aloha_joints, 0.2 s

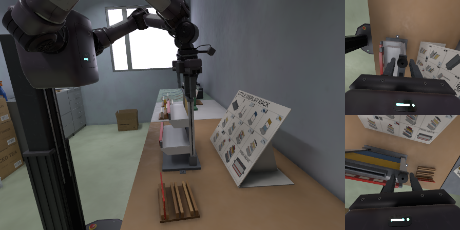R joints 123 21 -127 91 -65 29 -41, 534 -121 302, 2 0 -100, 31 -95 1, 39. L joints 119 22 -121 88 -71 27 64, 535 119 304, 0 0 -100, 100 1 0, 39. Torso joints 864. Base. Camera 453 -821 416, 2 96 -26, 100 -3 -5
[2.076, 0.378, -2.114, 1.540, -1.240, 0.474, 1.122, 0.35, 2.146, 0.359, -2.213, 1.590, -1.132, 0.505, -0.708, 0.35, 0.864, 0.000, 0.000, 0.000]

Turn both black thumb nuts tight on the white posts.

[2.074, 0.379, -2.115, 1.539, -1.240, 0.473, 1.122, 0.00, 2.145, 0.356, -2.213, 1.588, -1.132, 0.506, -0.708, 0.00, 0.864, 0.000, 0.000, 0.000]
